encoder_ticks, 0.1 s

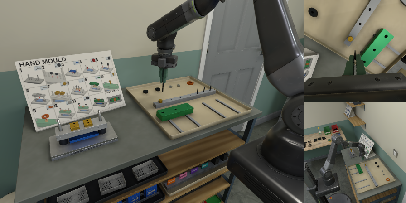R joints -22 42 77 0 60 72, 588 143 168, 0 0 -100, -76 -64 0, 5. Torso joints 539. Base. Camera -113 575 499, 77 -42 -48, -46 -89 3
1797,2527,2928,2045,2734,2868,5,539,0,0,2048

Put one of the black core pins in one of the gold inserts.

1733,2531,2904,2045,2755,2853,0,539,0,0,2048
